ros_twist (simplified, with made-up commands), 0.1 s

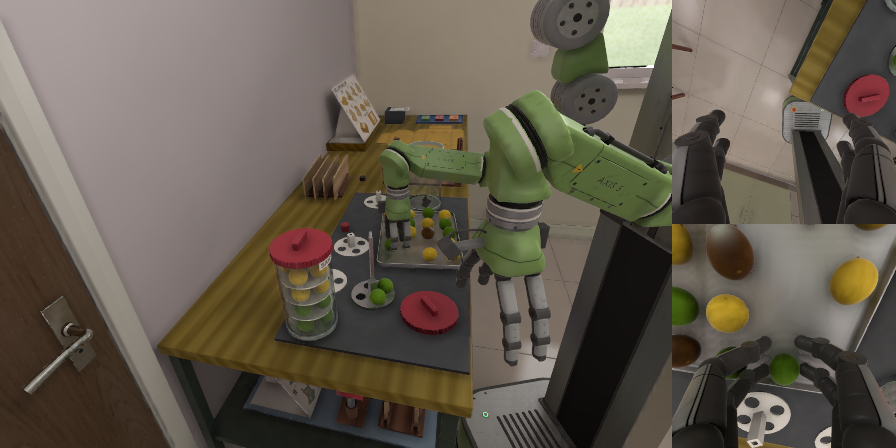R 401 -296 38, 0 0 -100, 7 100 0, 24, tips 18 -21 146, 18 20 146, -18 25 146, -18 -25 146. L 402 222 246, 0 0 -100, 0 -100 0, 126, tips 18 74 147, 18 -74 147, -18 -74 147, -18 74 147. Base. Camera 646 591 632, -7 -87 -50, -99 13 -8

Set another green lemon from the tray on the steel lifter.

right_twist: {linear: {x: -0.002, y: 0.001, z: 0.027}, angular: {x: 0.00, y: 0.00, z: 0.00}}
right_gripper: {position: 0.014}
right_thumb: {thumb_x: 0.000, thumb_y: 0.000, thumb_z: 0.000}
right_index: {index_x: 0.000, index_y: 0.000, index_z: 0.000}
right_middle: {middle_x: 0.000, middle_y: 0.000, middle_z: 0.000}
right_ring: {ring_x: 0.000, ring_y: 0.000, ring_z: 0.000}
left_twist: {linear: {x: 0.000, y: 0.000, z: 0.000}, angular: {x: 0.00, y: 0.00, z: 0.00}}
left_gripper: {position: 0.126}
left_thumb: {thumb_x: 0.000, thumb_y: 0.000, thumb_z: 0.000}
left_index: {index_x: 0.000, index_y: 0.000, index_z: 0.000}
left_middle: {middle_x: 0.000, middle_y: 0.000, middle_z: 0.000}
left_ring: {ring_x: 0.000, ring_y: 0.000, ring_z: 0.000}
cmd_vel: {linear: {x: 0.000, y: 0.000}, angular: {z: 0.00}}
